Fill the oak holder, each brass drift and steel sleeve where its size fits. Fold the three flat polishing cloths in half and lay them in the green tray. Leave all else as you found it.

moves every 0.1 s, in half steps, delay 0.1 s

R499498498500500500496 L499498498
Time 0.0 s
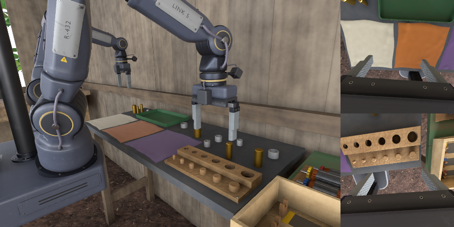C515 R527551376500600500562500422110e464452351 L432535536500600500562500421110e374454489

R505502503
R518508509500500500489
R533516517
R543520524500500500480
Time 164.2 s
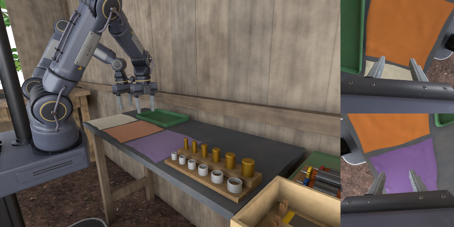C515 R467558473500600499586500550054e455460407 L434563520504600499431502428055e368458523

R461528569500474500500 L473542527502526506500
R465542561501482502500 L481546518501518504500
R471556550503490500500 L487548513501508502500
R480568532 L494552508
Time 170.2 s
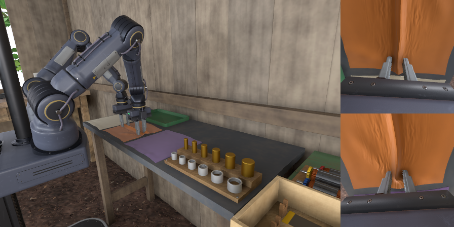C515 R458590489500600500578500562025e464476434 L429590525500600500422500438024e381470529

hold
R499504498500500500493 L499502498500500500494
hold
L499502498
hold
R499504498500500500495 L499502498500500500495
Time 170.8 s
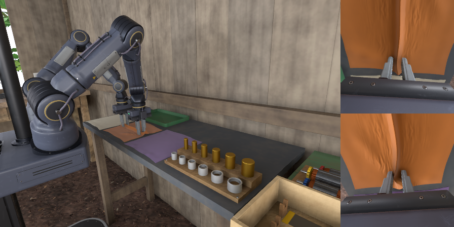C515 R458590489500600500578500562019e464476434 L429590525500600500422500438019e381470529

hold
hold
hold
R497504497500500500494 L499502498500500500495
hold
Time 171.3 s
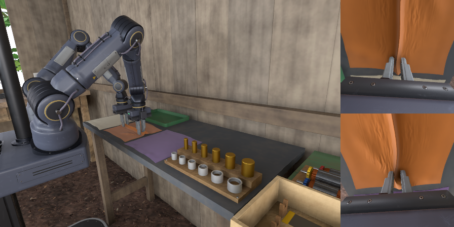C515 R458590489500600500578500562009e464476434 L429590525500600500422500438009e381470529

hold
hold
R500504497500500500497 L499502498499502498497
hold
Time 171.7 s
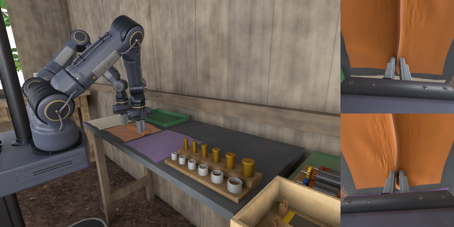C515 R458590489500600500578500562003e464476434 L429590525500600500421500438003e381470530

R500504497500500500505 L497502500500500500504
hold
R502504499500500500495 L499502498500500500495
hold
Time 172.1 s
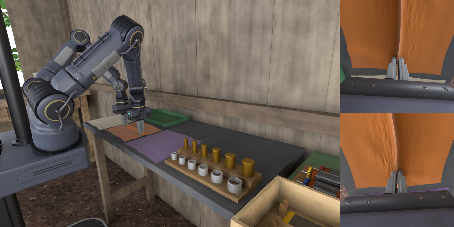C515 R458590489500600500578500562004e464476434 L429590525500600500421500438004e381470530

hold
hold
hold
hold
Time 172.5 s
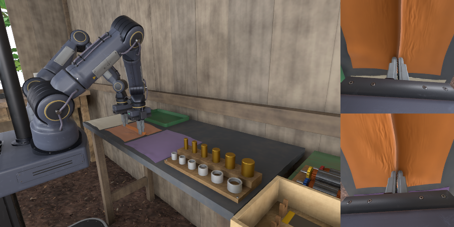C515 R458590489500600500578500562002e464476434 L429590525501600500421500438002e381470530

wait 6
R499498498 L497494500
R499490498 L497486500
R499478498 L499476498
R499468498 L497468497
R499460498 L497462497
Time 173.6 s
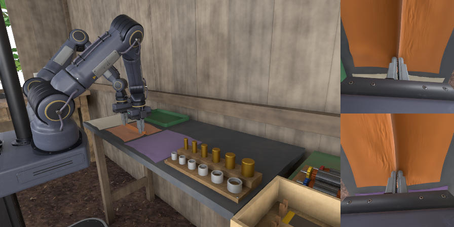C515 R458587489500600500578500562002e463474432 L429587525501600500421500438002e378467529

R499460498 L499460498
R499460498 L500460500
R499460498 L500458500
R499458498 L499460498
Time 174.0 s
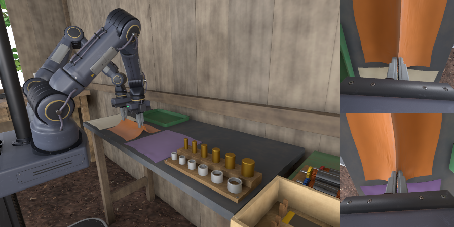C515 R458579489500600500578500562002e461470428 L429579525501600500421500438002e373464528

R499458498 L499458498
R499460498 L499460498
R499460498 L499460498
R499460498 L499460498
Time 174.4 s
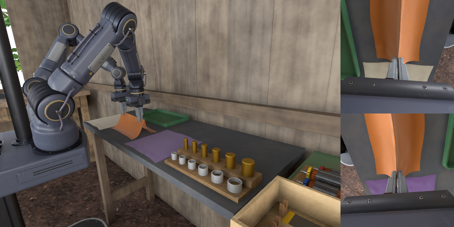C515 R458571489500600500578500562002e459467424 L429571525501600500421500438002e369461526

R499460498 L499460498
R499460498 L497460500
R499460498e497492484 L497460500
R499458498 L499458498
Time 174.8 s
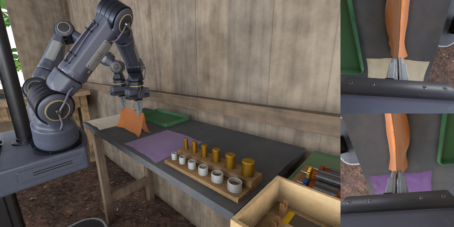C515 R458563489500600500578500562002e457464420 L429562525501600500421500438002e364458524

R499462498 L499462498
R499466498 L499466498
R499472498 L499472498
R499480498 L499480498
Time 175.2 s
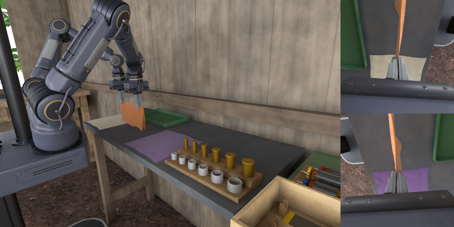C515 R458555488500600500578500562002e456462418 L429554525501600500421500438002e361456523

R499488498 L499486498
R500492500
hold
hold
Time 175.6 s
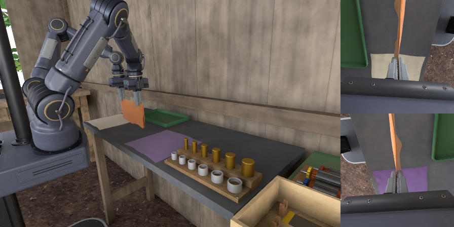C515 R458553489500600500578500562002e455462418 L429553525501600500421500438002e360455522

hold
hold
hold
hold
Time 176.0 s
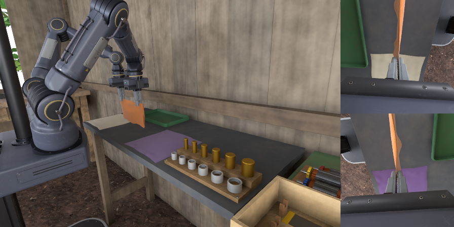C515 R458553489500600500578500562002e455462418 L429553525501600500421500438002e360456522

hold
hold
hold
hold
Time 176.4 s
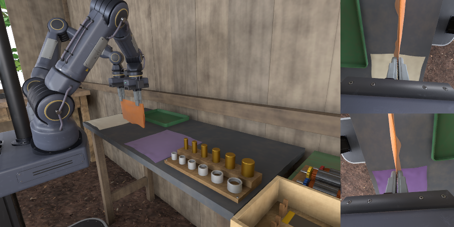C515 R458553489500600500578500562002e455462418 L429553525501600500421500438002e360456522

hold
hold
R504498505503500497500 L504498507502500499500
R510496512505500496500 L510496515503500497500
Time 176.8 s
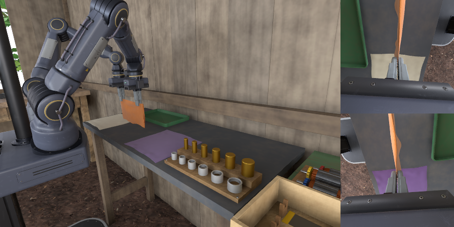C515 R458553489500600500578500562002e455462418 L429553525501600500421500438002e361456522

R518494521505500493500 L518494521505498493500
R523494528505500491500 L522494526506498492500
R527494532507500489500 L525492534508500491500
R529494535508498491500 L528492537509500489500
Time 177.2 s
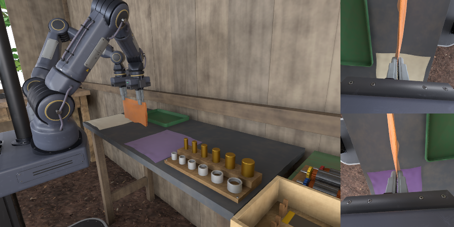C515 R462552494505600504578493562002e456462420 L433552530505600503422506438002e362456523

R532494536509498489500 L529494535509498489500
R531494537509500489500 L529494535509498489500
R531494537508500488500 L529494535509500489500
R531494537508500488500 L529494535508500488500
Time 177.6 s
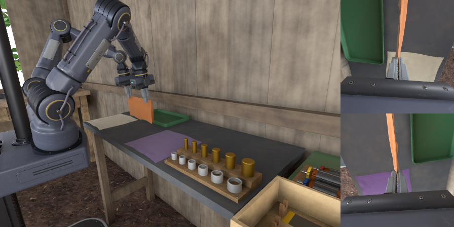C515 R469551502512599510577485562002e456464424 L440551538512599510423515438002e363457524

R532496536508498488500 L529496535508500488500
R529498535508498491500 L529496535509498489500
R529496535509500489500 L529498535509498489500
R529498535509500489500 L529498535508500491500
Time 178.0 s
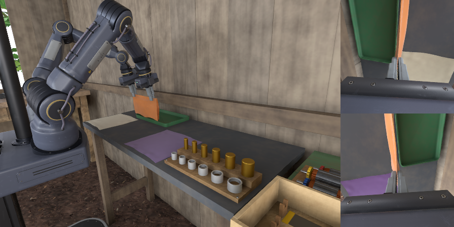C515 R475551510519597515575476561002e457466428 L446550545519597516425525439002e366459525

R532498536509498489500 L529498535508500488500
R531500537508498488500 L529498535508498488500
R531500537508500488500 L528500537509498489500
R529498538509500489500 L528500537509500489500
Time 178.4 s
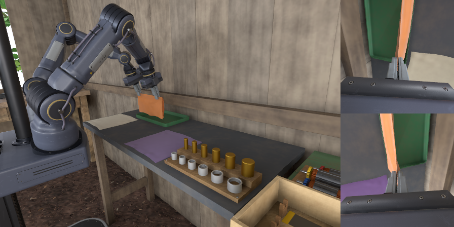C515 R482551518526594521572466560002e457468433 L452550553526594521427533440002e368461526

R531500537509500489500 L529500538511500488500
R531500537510498487500 L531500537510500487500
R529500535511498488500 L529500535508498488500
R531500537509500489500 L529502535509498489500
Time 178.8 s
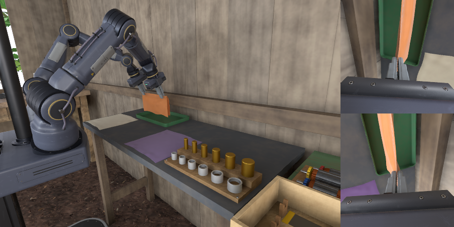C515 R489551527534590528569456558002e457471437 L459551562534590528431544442002e371463528

R531502534508500491500e509524524 L531502534509500489500
R534502534508500491500 L531502534508500491500
R534504531508500491500 L530502532506498492500
R533506533506498492500 L531504531506498492500
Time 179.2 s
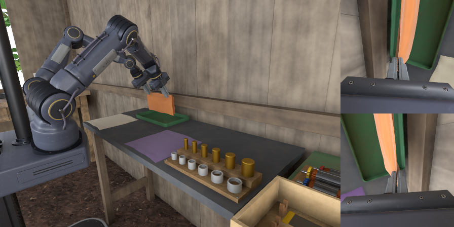C515 R495552533539586532566450555002e459476442 L465552569539586532434551444002e375466530

R533510530506498492500 L533510530506500492500
R533516527505500493500 L532516528506500495500
R528518524505500493500 L528518524506500495500
R521516519 L521518519
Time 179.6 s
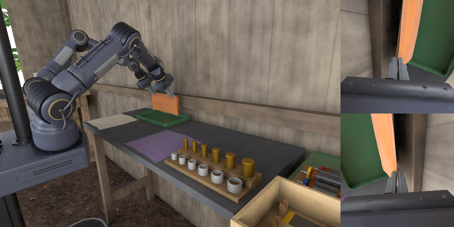C515 R502555540542583536563444554002e460481447 L472554575542583536437555446002e381471531

R515512511503500497500 L513512513502500496500
R509508508 L508506506
R504502502502500499500
L500498500
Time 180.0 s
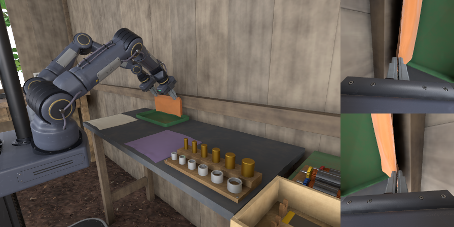C515 R505557543544582537562443553002e460484449 L475557578544582537438557447002e383473532

L499498498
hold
hold
hold
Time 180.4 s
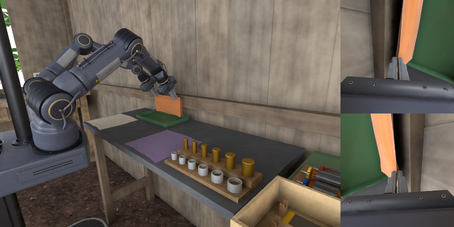C515 R505557543544582537562442553002e460484449 L475557578544582537438557447002e383474533

hold
hold
hold
hold
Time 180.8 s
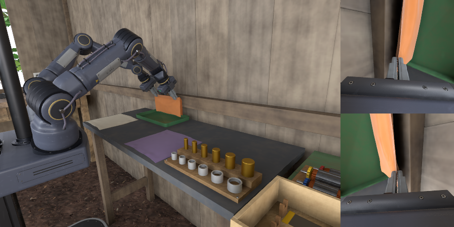C515 R505557543544582537562443553002e460484449 L475557578544582537438557447002e383474533

hold
hold
R499504498 L497504500
R497510500 L497510500
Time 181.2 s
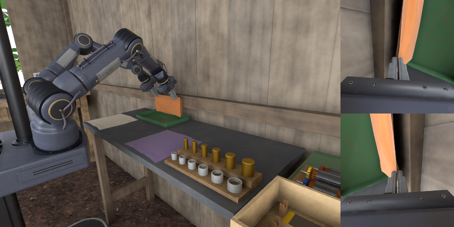C515 R505558543544582537562443553002e460484449 L475557578544582537438557447002e383474533

R497516500 L496516498
R496518498 L496518498
R492520494 L492518494
R489518491 L489518491
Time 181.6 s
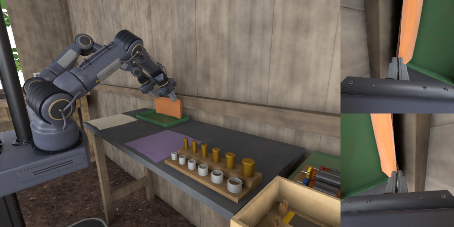C515 R504562543544582537562443553002e460485450 L474561578544582537438557447002e384474533

R486518486 L486518486
R483516486 L483518486
R483518483 L482518484
R483516486 L483516486
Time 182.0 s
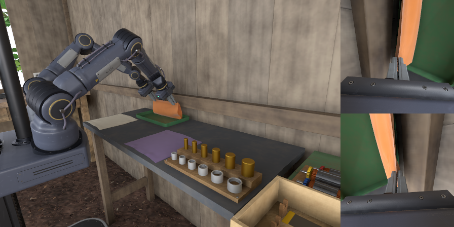C515 R501566540544582537562442553002e459483449 L471566575544582537438557447002e384473531

R484516487 L484516487
R486516486 L484516487
R484516484 L486516486
R484518484 L484516484
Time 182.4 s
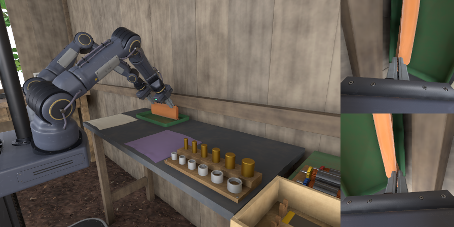C515 R498570538544582537562443553002e458482449 L468569573544582537438557447002e385472529

R486516486 L483516486
R483518486e500502500 L483516486
R483518486 L483516486
R484518484 L483518486
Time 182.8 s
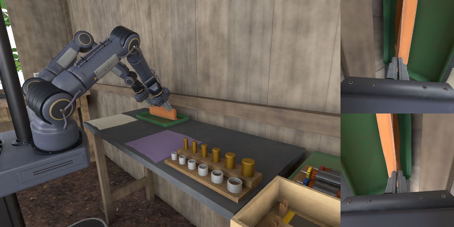C515 R495574535544582537562442553002e458481449 L465573570544582537438557447002e386471526

R486516486 L486518486
R483516486 L484520487
R484518487 L484516487
R483518486 L483516486
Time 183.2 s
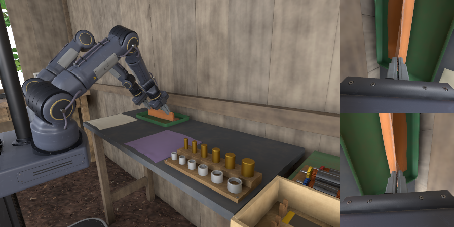C515 R492578532544582537562442553002e456480450 L462577567544582537438557447002e389470523

R484518484 L484518484
R484518484 L484520484
R484518487 L484518487
R484518487 L484518487
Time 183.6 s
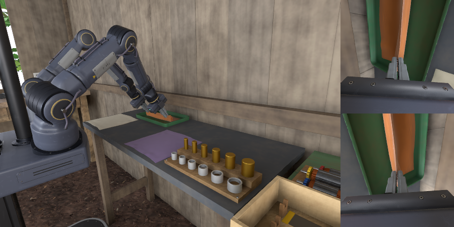C515 R489582530544582537562442553002e454480451 L459581565544582537438557447002e394470516

R486518486 L483520486
R486518486 L484518487
R487514487 L488514489e530510464
R488512489 L489510491
